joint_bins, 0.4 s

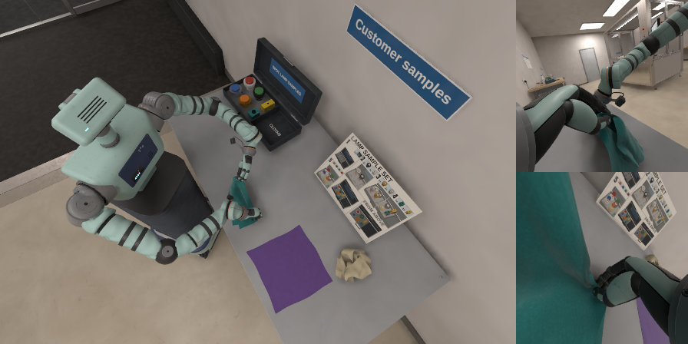R joints 65 19 -76 73 50 -58 69, 534 51 11, 2 0 -100, 88 48 2, 0, tips 14 37 101, 18 49 105, 3 48 104. L joints 22 48 -18 103 128 -71 -4, 417 156 153, -27 -61 -75, -62 70 -35, 0, tips 13 -37 102, 18 -47 105, 3 -46 103. Torso joints 296. Base. Camera 696 -250 1207, -18 40 -90, 93 37 -2

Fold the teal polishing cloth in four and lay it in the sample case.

129 129 129 130 130 126 128 0 128 129 128 128 128 128 128 128 128 126 129 129 133 121 133 130 0 128 128 128 128 128 128 128 128 128 128 128 128 128
